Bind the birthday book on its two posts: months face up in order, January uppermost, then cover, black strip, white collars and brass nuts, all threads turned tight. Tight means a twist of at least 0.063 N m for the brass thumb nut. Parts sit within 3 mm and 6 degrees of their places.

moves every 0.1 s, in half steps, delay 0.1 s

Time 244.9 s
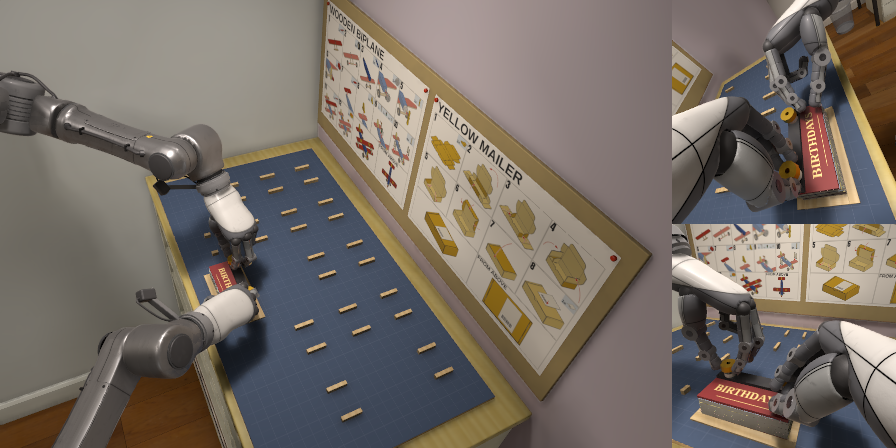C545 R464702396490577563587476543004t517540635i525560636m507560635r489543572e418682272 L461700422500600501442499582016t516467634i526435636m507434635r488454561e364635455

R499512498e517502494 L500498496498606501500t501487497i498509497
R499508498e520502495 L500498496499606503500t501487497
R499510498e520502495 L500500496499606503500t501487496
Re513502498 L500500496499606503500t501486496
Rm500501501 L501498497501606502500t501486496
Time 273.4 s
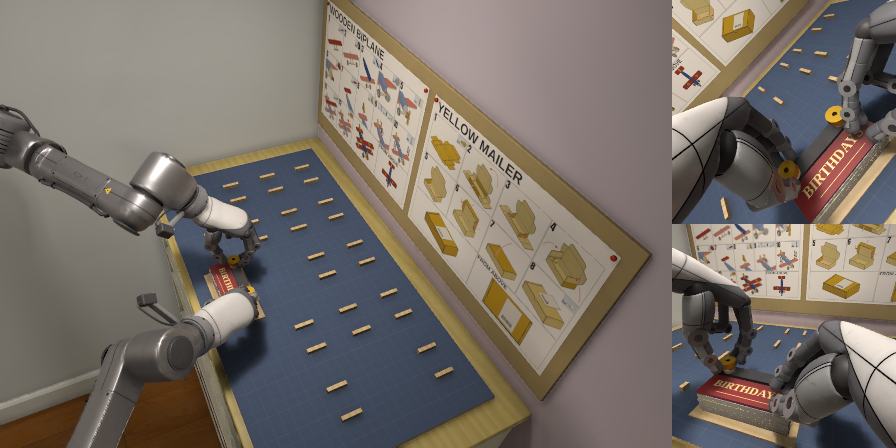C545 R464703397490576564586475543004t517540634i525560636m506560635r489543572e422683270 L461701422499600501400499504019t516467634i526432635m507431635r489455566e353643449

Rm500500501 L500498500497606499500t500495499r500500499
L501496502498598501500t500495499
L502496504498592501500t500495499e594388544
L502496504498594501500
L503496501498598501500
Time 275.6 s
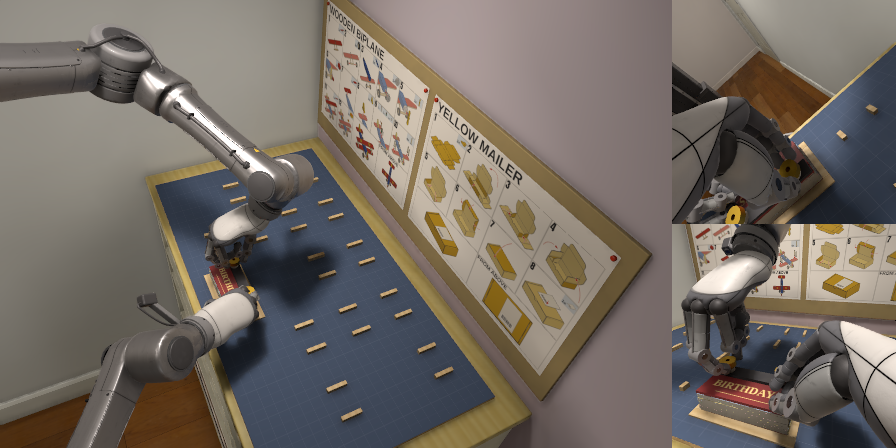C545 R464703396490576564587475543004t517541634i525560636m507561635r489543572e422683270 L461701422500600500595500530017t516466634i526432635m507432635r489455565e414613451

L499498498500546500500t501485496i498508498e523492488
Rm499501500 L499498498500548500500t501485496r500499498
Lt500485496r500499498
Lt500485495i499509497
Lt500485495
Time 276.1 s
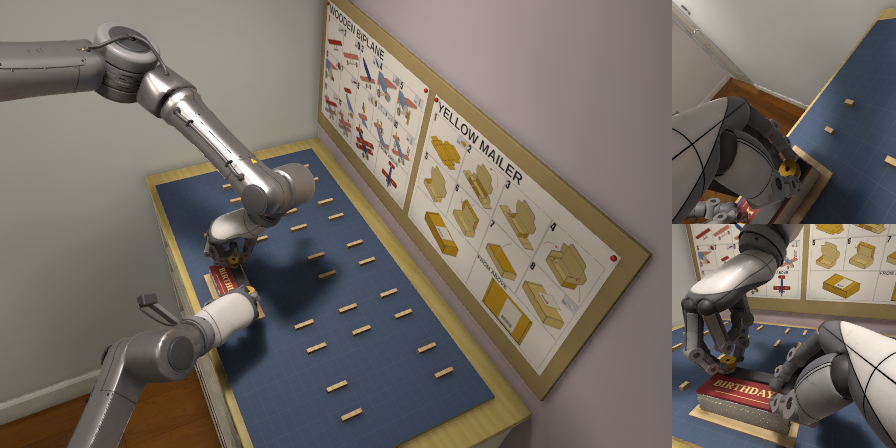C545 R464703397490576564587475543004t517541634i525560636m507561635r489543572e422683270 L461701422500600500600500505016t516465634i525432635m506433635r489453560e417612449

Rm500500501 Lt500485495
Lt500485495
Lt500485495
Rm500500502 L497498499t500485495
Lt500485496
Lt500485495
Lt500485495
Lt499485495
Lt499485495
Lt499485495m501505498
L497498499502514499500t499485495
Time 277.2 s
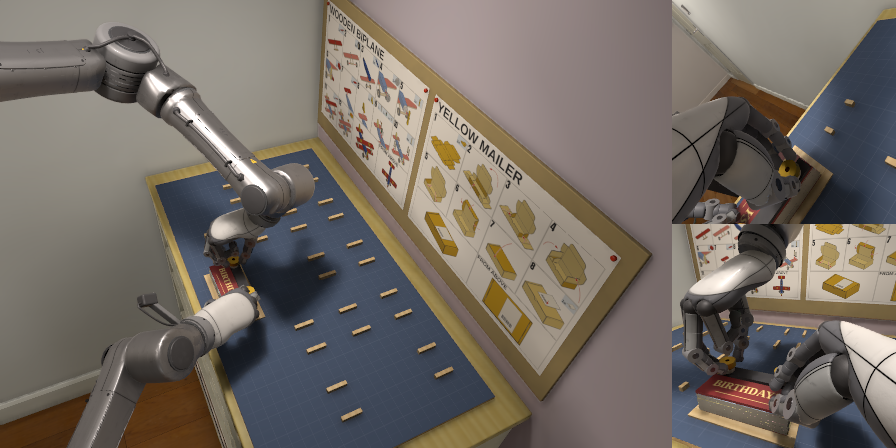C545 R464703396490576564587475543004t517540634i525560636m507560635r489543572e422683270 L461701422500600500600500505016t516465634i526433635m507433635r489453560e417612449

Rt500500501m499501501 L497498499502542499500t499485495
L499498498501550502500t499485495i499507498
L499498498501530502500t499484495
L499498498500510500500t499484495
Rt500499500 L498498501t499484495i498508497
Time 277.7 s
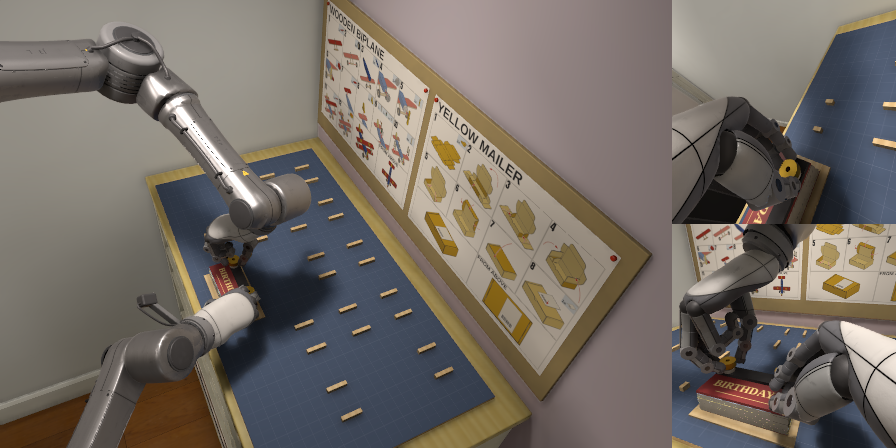C545 R464703396490576564586475543004t517541635i525560636m506561636r489543572e422683270 L461701422500600500598500479016t516466634i526432635m507434635r489453560e418611448

Lt499484495
R499506498t500497500i500502500m500503501 Lt499491498i499505499m500502500
R499500498t499493500i500506500m500507501e515502499 Lt500499500i501500500m500501500
R498490496t498488499i500509499m500511500e527502495 Lt500501500i501500500m500499500
R499478494t498486500i500508500m500513500e530502494 Li500499500
R496470493t499494500m500511500e534500492 Lt500500499i500499500m500499499
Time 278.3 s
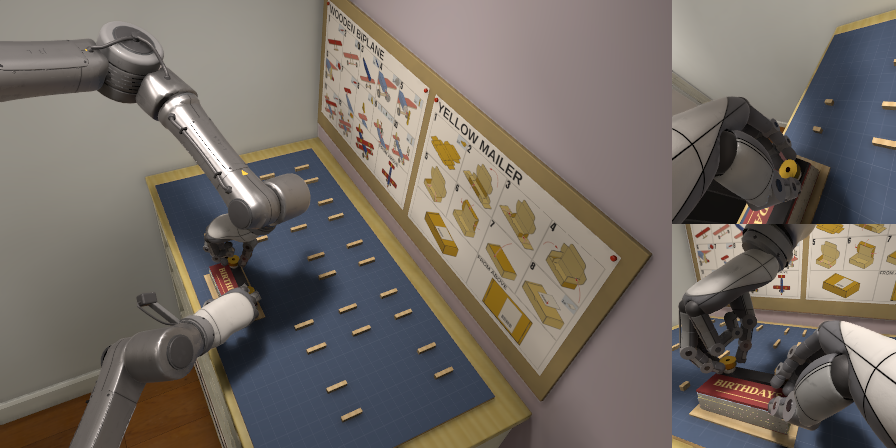C545 R464701396490577563587475543023t515530634i525568635m506570635r489543572e426683269 L461701422500600500598500479020t515468634i526431635m507433635r489453560e418611448

R495468489t500501500m500503500e541500488 Li500498500m500499500
R500468487m500498500e547498487 L497492499t499504500i500495500m500495500
R506476486m500496500e547498487 L498482501t499508500i500492500m500490500r500502505
R516476483e557496485 L496464506t498512500i500490500m500488500
R527468478m500498500e563494482 L492444515t498511500i500489500m500489500r500501506e492456520
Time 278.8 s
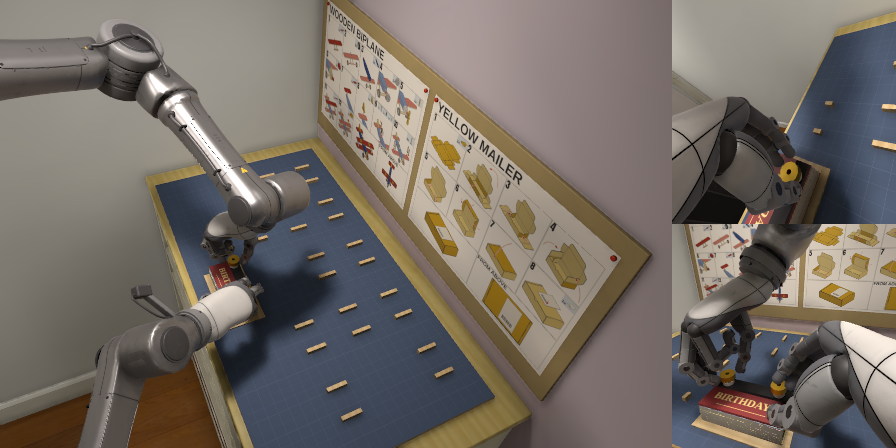C545 R465694393490577563587476543024t515531634i525570636m506572635r489543572e437683265 L461698423500600500598500479033t515474634i526425635m507425635r489455563e417608450

R540456469e548494480 L487430522t499509500i500491500m500491500r500501506e494428523
R549448460e540492478 L485424528r500501505e491424522
R552446456e546490477 L486434525e487442518
R549452460e551488477 L489454519r500500502
R540468469e543488478 L495474512
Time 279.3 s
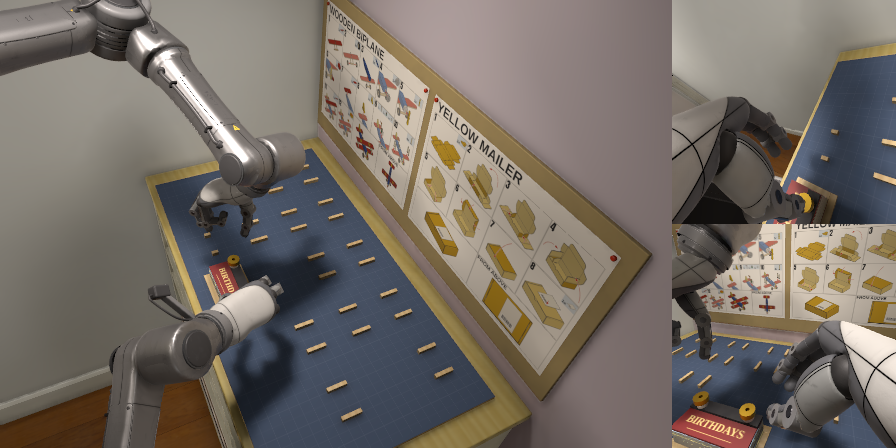C545 R476682384490577563587476544023t515531634i525570636m506570635r489543572e449680258 L458681429501600500598499479054t513485634i526414635m507414635r489456570e414593456

R529484478 L497490504
R515496486
R504500494
hold
hold
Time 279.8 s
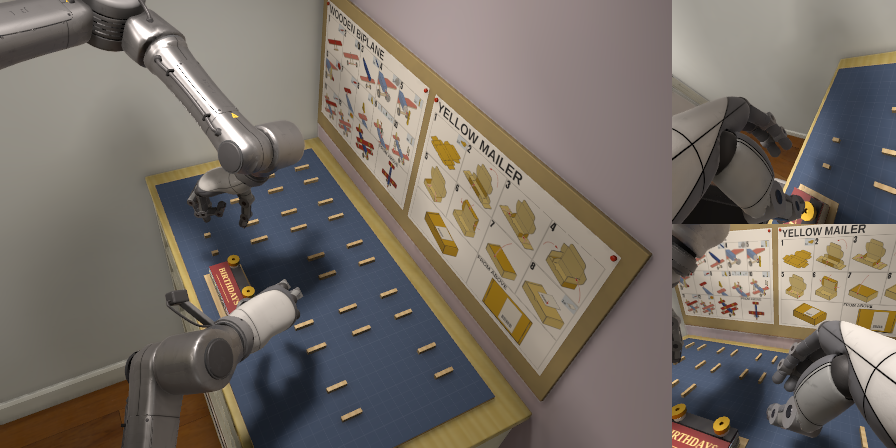C545 R482680381490577563587476544023t515531634i525570636m506570635r489543572e453679256 L458679430500600500598500479055t513485634i526414635m507414635r489456572e413592456

hold
R499500498
hold
hold
hold
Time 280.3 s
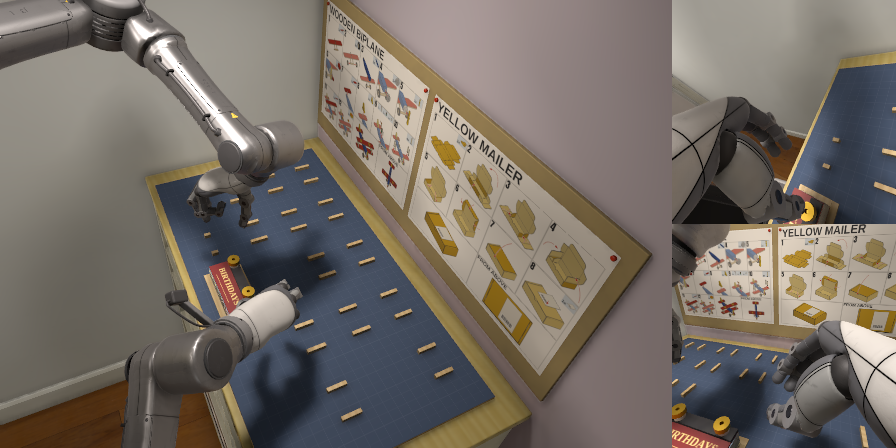C545 R482680381490577563587476543023t515531634i525570636m506570635r489543572e453679256 L458679430500600500598500479055t513485634i526414635m507414635r489456572e413592456

hold
hold
hold
hold
hold
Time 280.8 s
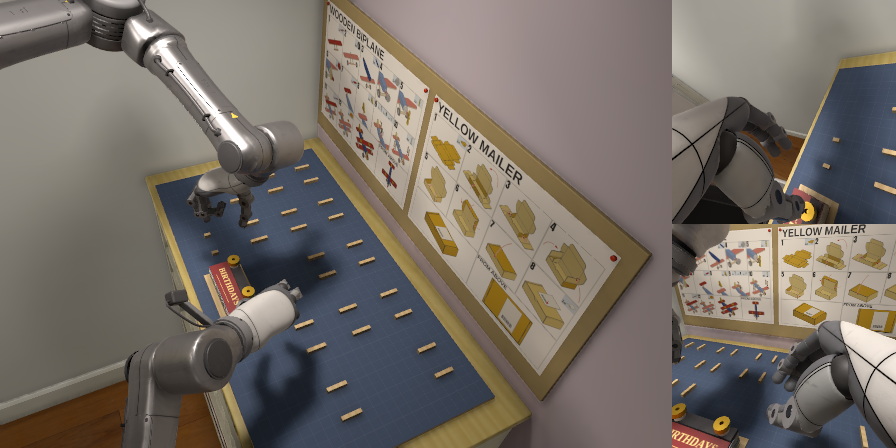C545 R482680381490577563587476543023t515531634i525570636m506570635r489543572e453679256 L458679430500600500598500479055t513485634i526414635m507414635r489456572e413592456

done
